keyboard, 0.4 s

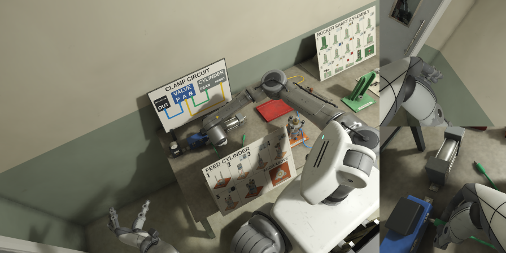R -77 1130 646, -61 78 14, 76 52 39, 0, tips 18 39 121, 19 62 123, 7 48 68, -11 47 60. L -340 759 210, -22 32 92, 97 -1 23, 104, tips 9 10 133, 25 -112 135, 6 -113 135, -11 -113 131. Base. Camera 1990, -14 82 56, 99 17 0

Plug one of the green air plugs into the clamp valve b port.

R> d1 r5 s5 index 0 -1 -1
